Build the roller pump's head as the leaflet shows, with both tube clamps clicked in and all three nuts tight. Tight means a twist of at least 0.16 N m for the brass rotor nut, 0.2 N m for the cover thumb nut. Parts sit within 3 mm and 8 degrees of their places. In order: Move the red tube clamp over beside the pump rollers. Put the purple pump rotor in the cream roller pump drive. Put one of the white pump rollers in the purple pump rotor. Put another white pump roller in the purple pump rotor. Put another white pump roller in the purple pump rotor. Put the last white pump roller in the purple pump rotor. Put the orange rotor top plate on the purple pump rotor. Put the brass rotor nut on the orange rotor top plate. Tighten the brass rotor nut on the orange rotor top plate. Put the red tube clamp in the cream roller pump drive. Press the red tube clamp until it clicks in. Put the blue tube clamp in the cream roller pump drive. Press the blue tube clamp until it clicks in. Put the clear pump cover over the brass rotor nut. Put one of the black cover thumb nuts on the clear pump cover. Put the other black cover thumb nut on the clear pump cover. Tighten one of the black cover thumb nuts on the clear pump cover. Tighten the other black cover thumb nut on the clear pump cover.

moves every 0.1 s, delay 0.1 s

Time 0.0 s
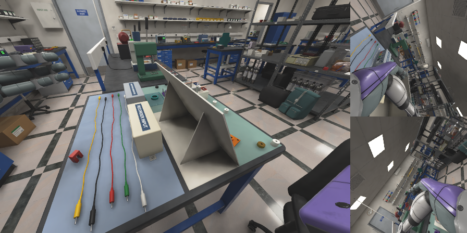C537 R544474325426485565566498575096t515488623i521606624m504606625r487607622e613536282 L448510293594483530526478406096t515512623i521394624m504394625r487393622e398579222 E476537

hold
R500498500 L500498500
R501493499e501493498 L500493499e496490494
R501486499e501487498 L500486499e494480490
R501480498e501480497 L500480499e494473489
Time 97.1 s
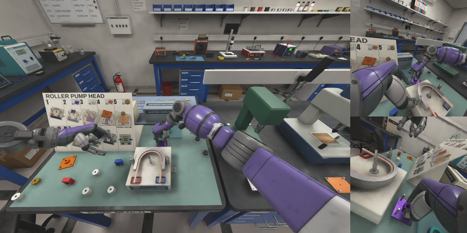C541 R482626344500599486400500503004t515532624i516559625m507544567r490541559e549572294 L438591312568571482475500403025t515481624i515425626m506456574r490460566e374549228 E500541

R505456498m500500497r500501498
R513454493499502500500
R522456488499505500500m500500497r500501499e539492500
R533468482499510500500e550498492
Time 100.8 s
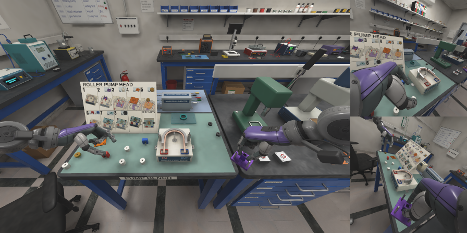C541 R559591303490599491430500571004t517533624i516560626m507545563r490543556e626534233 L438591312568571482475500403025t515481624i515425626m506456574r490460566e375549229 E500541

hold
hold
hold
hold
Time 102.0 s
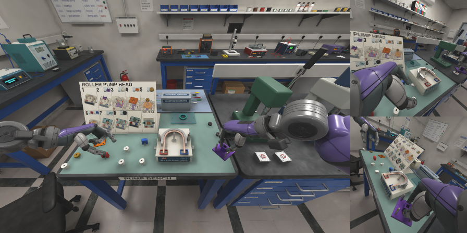C541 R543592313488599492446500584005t515532624i516559626m507545563r490543556e619556249 L438591312568571482475500403025t515481624i515425626m506456574r490460566e374549228 E500541

R456502527500518500500
R455502527500517500500
R455503528501517500500
R456503528501517500500
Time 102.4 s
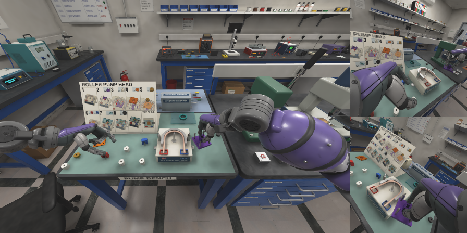C541 R524593325486599495469500595005t515532624i516559626m507545563r490543556e601571269 L438591312568571482475500403025t515481624i515425626m506456574r490460566e374549228 E500541

R455503527501517500500
R458502525500516500500e449504530
R463503523500515500500e455500524
R474507516501511500500
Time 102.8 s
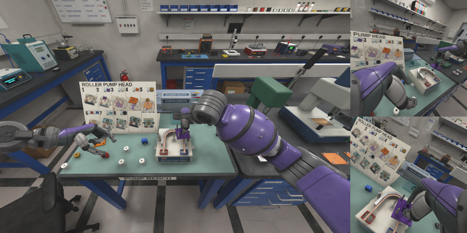C541 R506594336486599499492500600005t515532624i516559626m507545563r490543556e579576283 L438591312568571482475500403025t515481624i515425626m506456574r490460566e374549228 E500541

R486511508501505500500t502512497i502488496
R496509503
hold
R500501500500500500500
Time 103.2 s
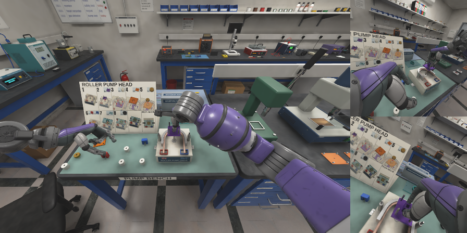C541 R499597341486599501503500600005t515532625i516559626m507545563r490543556e570577287 L438591312568571482475500403025t515481624i515425626m506456574r490460566e374549228 E500541

hold
hold
R501502500
R501504500
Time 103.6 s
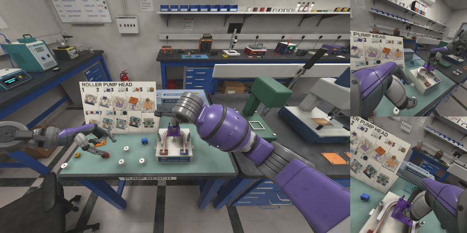C541 R499598341486599501503500600005t515533625i516559626m507545563r490543556e570577287 L438591312568571482475500403025t515481624i515425626m506456574r490460566e374549228 E500541

R500506500
R500506500
R500506500
R500505500
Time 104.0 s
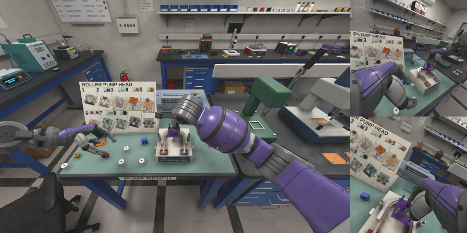C541 R499600341486599501503500600005t515533625i516559626m507545563r490543556e570578286 L438591312568571482475500403025t515481624i515425626m506456574r490460566e374549228 E500541

R500505500
R500506500
R500506500
R500506500
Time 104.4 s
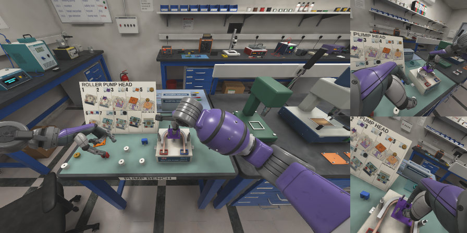C541 R499602341486599501503500600005t515533625i516559626m507545563r490543556e571579285 L438591312568571482475500403025t515481624i515425626m506456574r490460566e374549228 E500541

R500505500
R500506500
R500505500
R500506500
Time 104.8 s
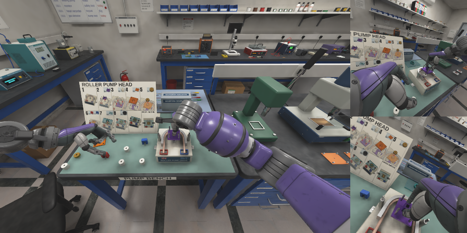C541 R499605341486599501503500600005t515533625i516559626m507545563r490543556e571580284 L438591312568571482475500403025t515481624i515425626m506456574r490460566e374549228 E500541

R500505500
R500506500
R500506500
R500506500
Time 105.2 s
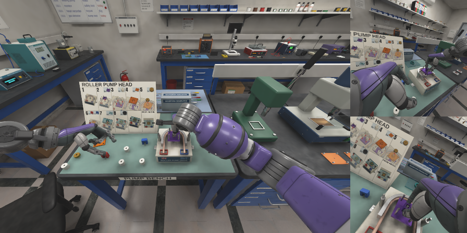C541 R499607341486599501503500600005t515533625i516559626m507545563r490543556e571581284 L438591312568571482475500403025t515481624i515425626m506456574r490460566e374549228 E500541

R500505500
R500506500
R500506500
R500506500
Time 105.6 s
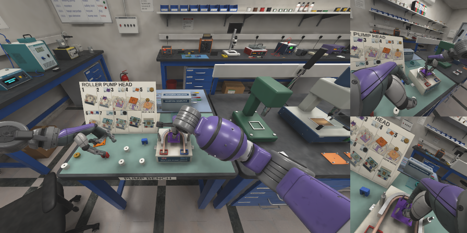C541 R499610341486599501503500600005t515533625i516559626m507545563r490543556e571582283 L438591312568571482475500403025t515481624i515425626m506456574r490460566e374549228 E500541

R500505500
R500505500
R500505500
R500506500
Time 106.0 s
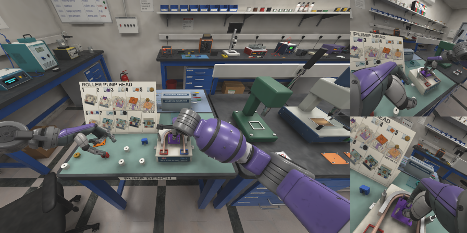C541 R499612341486599501503500600005t515533625i516559626m507545563r490543556e571583282 L438591312568571482475500403025t515481624i515425626m506456574r490460566e374549228 E500541

R500506500
R500505500
R500503500
hold
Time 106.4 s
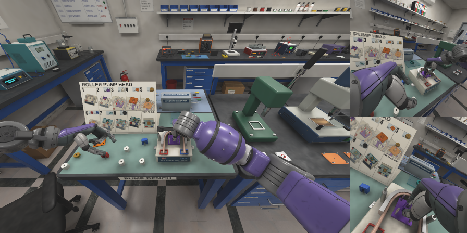C541 R499614341486599501503499600005t515532625i516559626m507545563r490543556e571584281 L438591312568571482475500403025t515481624i515425626m506456574r490460566e374549228 E500541

hold
R500500500
hold
hold
hold
R500500500
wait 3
Rt502511496i502489496
Rt501505498i501495498
Rt500499500i499500500
Ri500501500
Rt500499500i500502500
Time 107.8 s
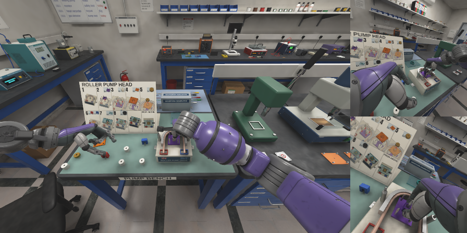C541 R499614341486599501503500600006t515531624i516560626m507545563r490543556e571583281 L438591312568571482475500403025t515481624i515425626m506456574r490460566e374549228 E500541

Rt500498500i500502500
Rt500497500i499503500
Rt500494500i499507500m500500503r500498504
Rt500496500i499505500m500500505r500499505
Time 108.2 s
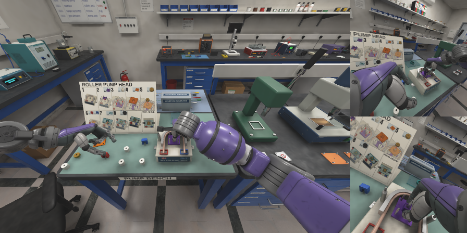C541 R499614341486599501503500600010t515529625i515563626m507545563r490543556e571583281 L438591312568571482475500403025t515481624i515425626m506456574r490460566e374549228 E500541

Rt500498500m500497506r500499505
Rm499499506r500499506
Rm499501504
Rm500501504r500499504 Lt500499500i500501500
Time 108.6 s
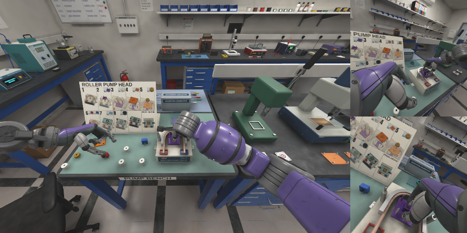C541 R499614341486599501503500600015t515525625i515568626m506543570r490541563e571583281 L438591312568571482475500403025t515481624i515425626m506456574r490460566e374549228 E500541

R500493500m500500502 L499504503500498501500t500496499i500504499
R500482500t500501500i500499500m500499503 L499511509500494503500t500492499i500509499m500500498r500500498
R506472497500500501500t500496500i500504500m500500502 L498520515500490506500t500497500i500503500m501500500r501500500
R515468493500498504500t500493500i500507500 L496526519500487508500t500502501i500498501m500500501r500500501
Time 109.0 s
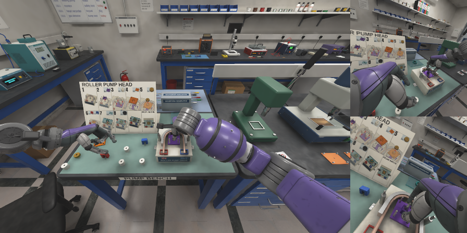C541 R499608341485599501503500600015t515525625i515568626m506543574r490541565e571582283 L438596315566574487482499402017t516475624i515431625m506457573r490460565e374546230 E500541

R530472488499496508500 L495530522500485509500t499504501
R543483482498494512500 L496531523500485509500i500498500
R550491478497494515500e562493459 L496532524500484509500
R551493477497493516500e563486452 L496532524501484509500
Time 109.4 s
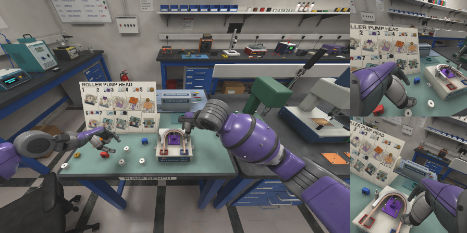C541 R512600335473596498497501600025t515519625i515575626m507544574r490541565e584580277 L436607324559580498500497400022t515479625i516427626m506457574r490460566e375552234 E500541

R552493477498493516500e561478447 L496531524501484509500
R552493477498493515500 L496529522500485509500
R551493478497493515500 L496526517500488507500
R552493477497493516500 L497523510500492505500
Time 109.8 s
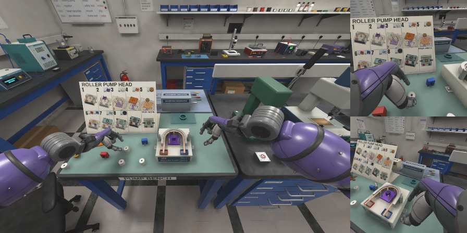C541 R532596325453588492486502599025t515519625i515575626m507544574r490541565e609572256 L434620334549587510522499402022t515479625i516427626m506457574r490460566e382568237 E500541

R549493479498494515500 L498516504
R544494481498494513500 L499508500
R539494484498495512500e513459474
R532495487498496510500e508466483
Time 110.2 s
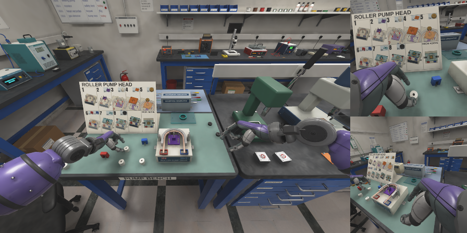C541 R551593316438577485477501597025t515519625i515575626m507544574r490541565e623551236 L433625336545588512526500403022t515479625i516427626m506457574r490460566e386575238 E500541

R523497490499497507500e505471491
R510499495499498504500e501485500
Re500495501
hold
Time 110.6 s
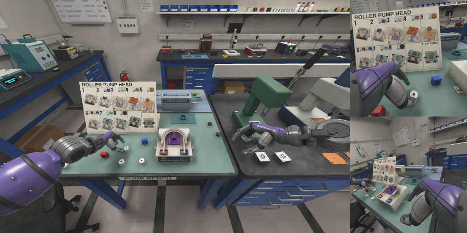C541 R559591313432571482474500597025t515519625i515575626m507544574r490541565e625540232 L433625336545588512526500403022t515479625i516427626m506457574r490460566e386575238 E500541

hold
hold
L504507501
L508514502t500496500i499503500
L507517502t500494500i499505500
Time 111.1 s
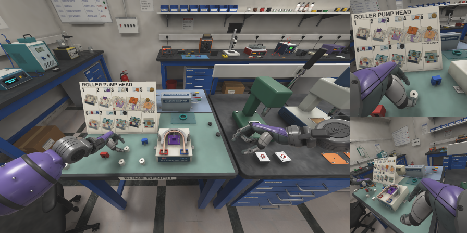C541 R559592313432571481474500597025t515519625i515575626m507544574r490541565e625540232 L434626336545588512526500403022t515479625i516427626m506457574r490460566e386576238 E500541

L504514501t500494500
L502509500t500494500i500506500
Lt500495500i500506500
Lt500495500i500506500
